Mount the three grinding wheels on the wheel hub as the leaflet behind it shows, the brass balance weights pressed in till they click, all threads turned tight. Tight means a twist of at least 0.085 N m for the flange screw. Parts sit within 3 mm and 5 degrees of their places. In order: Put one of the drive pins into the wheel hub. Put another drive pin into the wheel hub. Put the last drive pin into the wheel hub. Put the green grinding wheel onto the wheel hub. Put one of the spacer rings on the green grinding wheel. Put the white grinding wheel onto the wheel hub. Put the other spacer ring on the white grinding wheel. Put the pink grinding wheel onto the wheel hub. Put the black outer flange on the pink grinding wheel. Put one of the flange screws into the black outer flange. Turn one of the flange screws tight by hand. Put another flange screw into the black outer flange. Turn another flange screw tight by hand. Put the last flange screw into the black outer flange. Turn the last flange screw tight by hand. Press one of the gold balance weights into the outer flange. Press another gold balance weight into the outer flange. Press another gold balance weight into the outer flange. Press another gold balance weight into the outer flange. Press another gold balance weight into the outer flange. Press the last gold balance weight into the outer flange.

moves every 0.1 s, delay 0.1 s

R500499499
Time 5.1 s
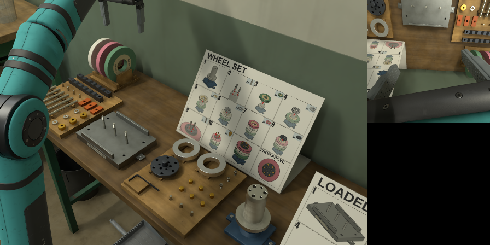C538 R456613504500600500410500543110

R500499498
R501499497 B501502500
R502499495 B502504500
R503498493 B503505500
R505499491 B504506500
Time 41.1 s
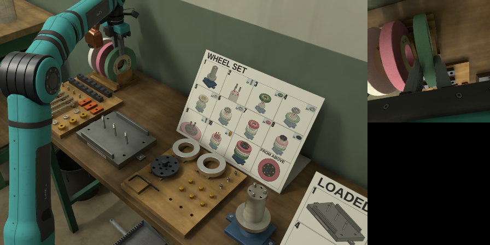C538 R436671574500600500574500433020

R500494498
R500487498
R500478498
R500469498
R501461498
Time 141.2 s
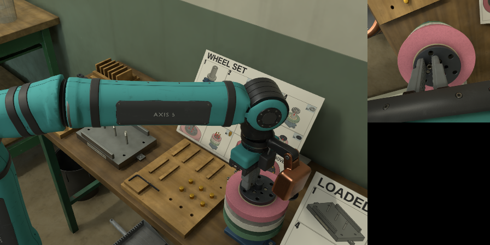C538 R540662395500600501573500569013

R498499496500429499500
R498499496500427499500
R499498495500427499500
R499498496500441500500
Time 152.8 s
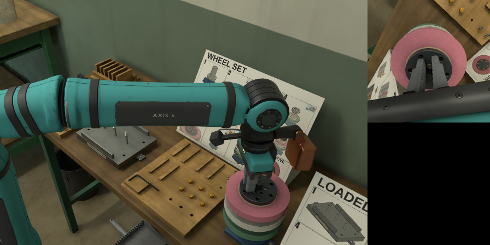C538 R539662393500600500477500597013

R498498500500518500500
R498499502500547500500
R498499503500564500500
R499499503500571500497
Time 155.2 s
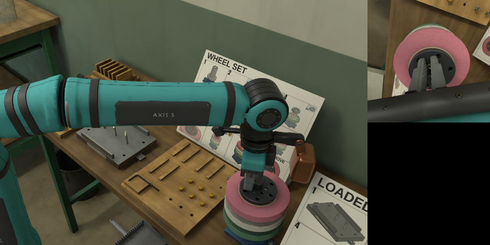C538 R539662394499600500531500595009

R500498501500542500500
R499498500500511500504
R498498499500475500500
R497498497500449500500
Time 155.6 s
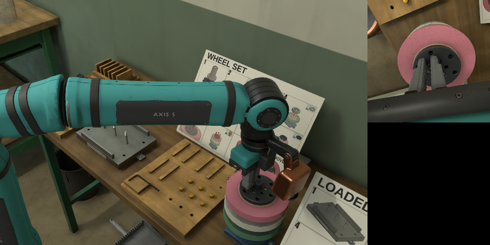C538 R540662395500600500576500565010

R497499496500433500500
R497499496500428500500
R498499496500427499500
R499499496500428499500
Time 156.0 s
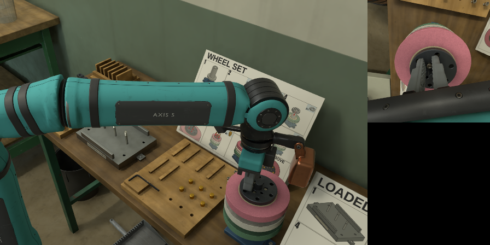C538 R539662394499600500523500597013

R499498496500445499500
R499498497500469500495
R499498499500505500500
R498499502501537500500
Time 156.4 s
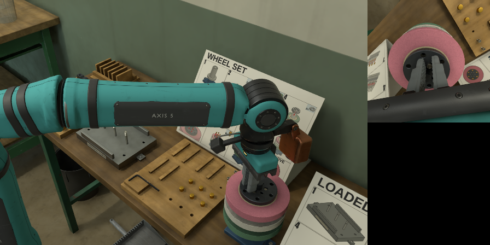C538 R539662393500600500459500591010

R498499503500559500500
R499499503500569500497
R500499503500572500500
R501499503500573500500
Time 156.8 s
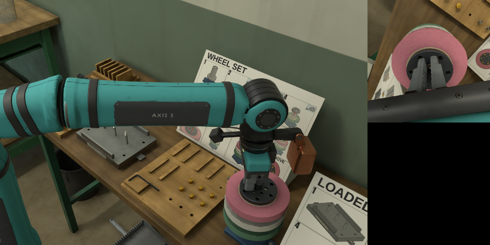C538 R539662394500600500507500600009

R501499503500567500500
R500499502500547500500
R500498500500518500504
R498498499500481500500
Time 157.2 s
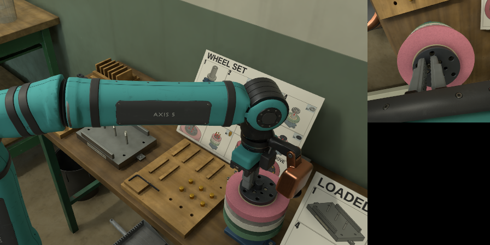C538 R540662395500600500572500569009

R498498497500453500500
R497498496500435499500
R498498496500428499500
R498498496500426499500
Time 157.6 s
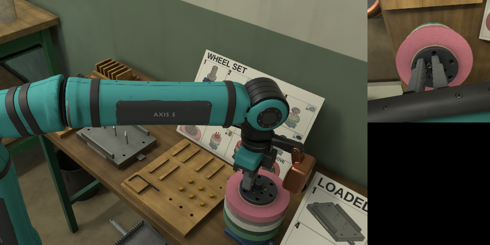C538 R540662395500600500546500589013

R499498496500433500500
R499498497500453500500
hold
hold
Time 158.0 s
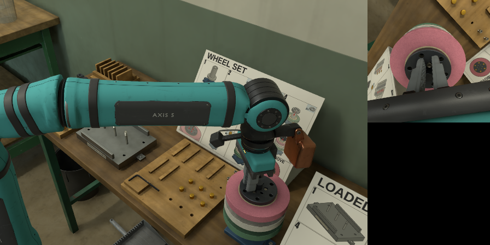C538 R540662394500600500473500596013

hold
hold
R499498500500521500487
R498498502500542500500
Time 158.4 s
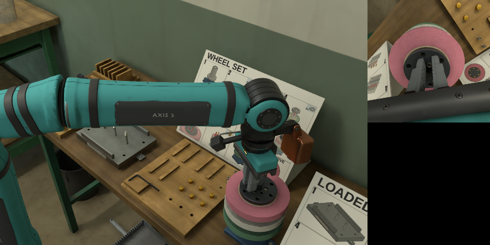C538 R540662393500600500466500594013

R499499502500559500500
R499499503500565500500
R499499502500567500500
R500499502500564500500
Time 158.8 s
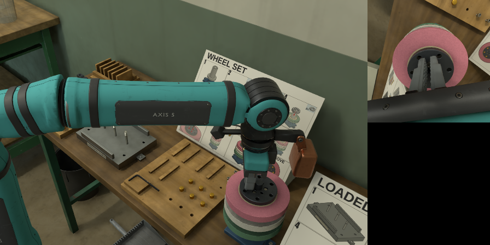C538 R540662394500600500508500600008

R500498501500547500500
R499498501499523500510
R498498499499489500505
R498499498500461500500
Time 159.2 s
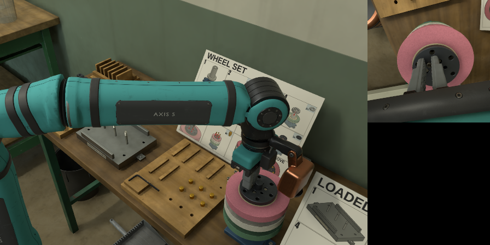C538 R540662395500600500568500573018

R498499497500443500500
R498499497500435500500
R498499497500433499500
R498499497500436500500
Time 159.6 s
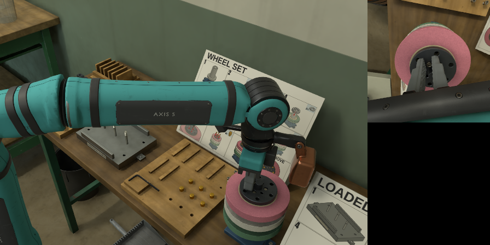C538 R540662394500600500525500597013

R498499497501454500500
R499498498501477500487
R499498500501511500500
R499498501500538500500
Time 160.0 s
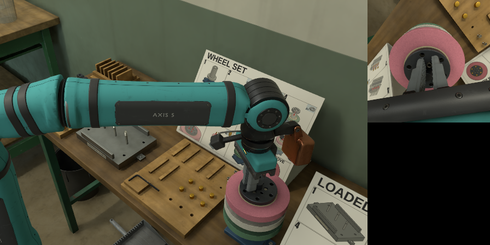C538 R539662393500600500469500595008

R499498502500557500500
R499498502500565500500
R500498502500567499500
R500498502499564500500
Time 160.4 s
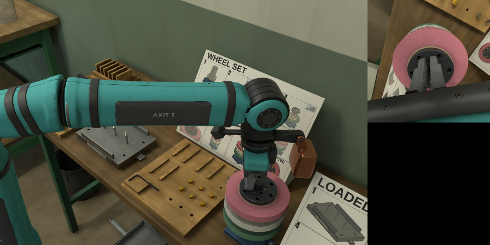C538 R539662394499600501518500598008

R500498501499546500500
R499498500499523500510
R498498499500489500505
R498498498500462500500
